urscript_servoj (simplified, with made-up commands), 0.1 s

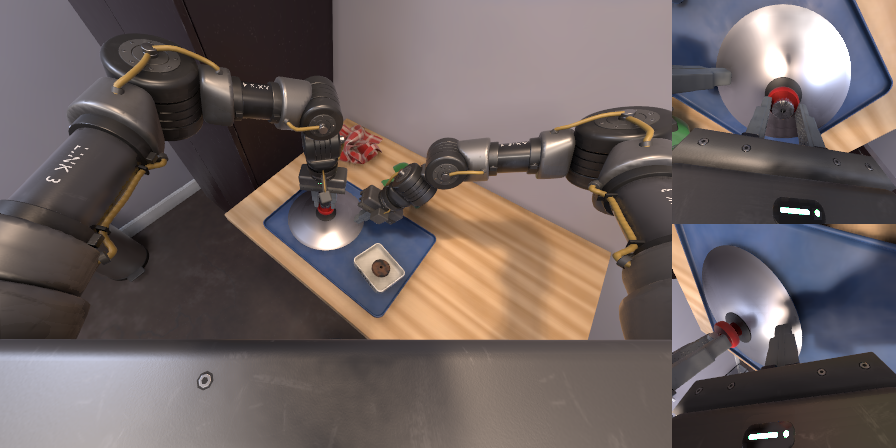R joints 81 29 -112 102 -33 -9 -12, 507 -66 29, 13 52 -85, -17 -83 -53, 0. L joints 92 1 -111 81 -70 5 -17, 528 30 75, 0 0 -100, 13 99 0, 35. Torso joints 808. Base. Head 0 58. Camera 116 -1 629, 53 0 -85, 0 -100 0
right: servoj([1.4145, 0.4992, -1.9549, 1.7800, -0.5790, -0.1508, -0.2098])
right: rq_move(255)
left: servoj([1.6046, 0.0200, -1.9294, 1.4128, -1.2200, 0.0887, -0.2999])
left: rq_move(174)
set_torso([0.808])
set_base([0.000, 0.000, 0.0000])
set_head([0.0010, 1.0181])

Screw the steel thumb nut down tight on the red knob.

right: servoj([1.4081, 0.4886, -1.9595, 1.7669, -0.5821, -0.1526, -0.2106])
left: servoj([1.6104, 0.0190, -1.9325, 1.4117, -1.2188, 0.0944, 0.1795])
left: rq_move(176)
set_torso([0.805])
set_base([0.000, 0.000, -0.0002])
